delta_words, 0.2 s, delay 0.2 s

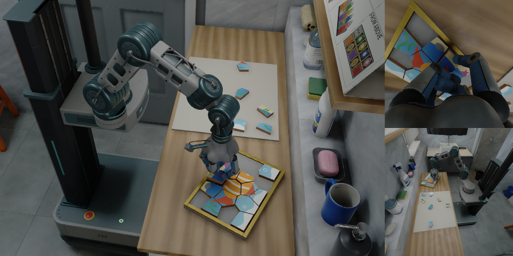R 97 980 787, 0 100 0, 53 0 85, 0, tips 0 22 127, 25 0 159, 0 -18 94, -26 0 159. Base. Camera 1047, 1 71 71, 100 -2 0

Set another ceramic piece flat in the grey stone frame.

R right 0t500506494i486500495m500495499r513500495 B500500500
